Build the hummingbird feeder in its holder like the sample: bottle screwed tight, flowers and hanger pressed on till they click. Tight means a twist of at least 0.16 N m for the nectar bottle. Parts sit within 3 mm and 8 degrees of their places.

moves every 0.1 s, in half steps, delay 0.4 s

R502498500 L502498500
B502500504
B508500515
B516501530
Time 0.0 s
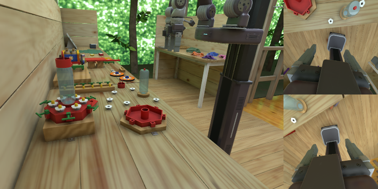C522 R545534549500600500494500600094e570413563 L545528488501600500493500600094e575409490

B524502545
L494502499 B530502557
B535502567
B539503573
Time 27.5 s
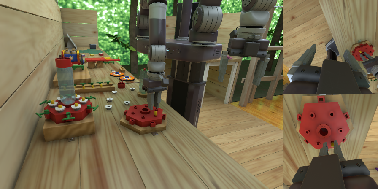C522 R513581418500600500588500548027e510462450 L577539381500600500402500521094e573422418

R414498581501504501500
R414500584501504501500
R417500584500506500500
R421500589500506500500
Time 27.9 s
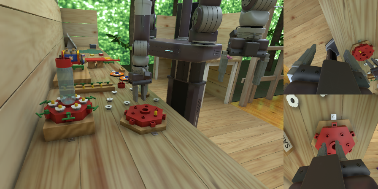C522 R497579432501600499589500546031e498455454 L577539381500600500402500521094e573422418

R424498589500506500500
R425498590
R427498592500504500500
R431498594501506501500
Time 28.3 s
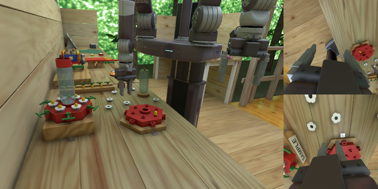C522 R479579449500600500590500543031e482453460 L577539381500600500402500521094e573423417

R436498597501506501500
R440498598501504501500
R443500601503504500500
R443502601501504501500
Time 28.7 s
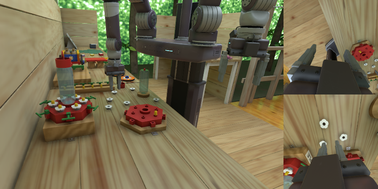C522 R463579467500600499592500540031e465452471 L577539381500600500402500521094e573423417

R444504603501504501500
R446508604501504501500
R450514595501504501500
R457524581
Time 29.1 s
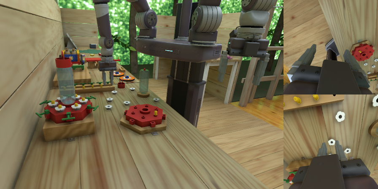C522 R450579488501600500593500536031e451452489 L577539381500600500402500521094e573423417

R467532559501502501500
R481534533
R492526512
R500512503
